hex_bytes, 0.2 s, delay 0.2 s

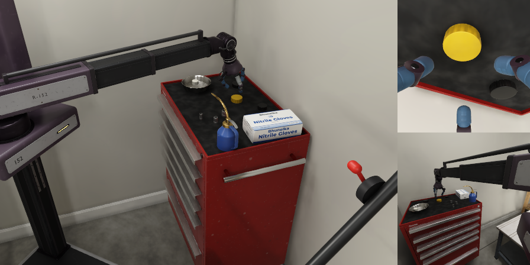R 177 769 1550, 26 93 25, -34 -15 93, 72, tips 0 -44 146, 39 22 146, -38 22 146. Camera 852, 0 56 83, 100 0 0

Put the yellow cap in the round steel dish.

80B7F88238008008007CD800800800800800800800800800
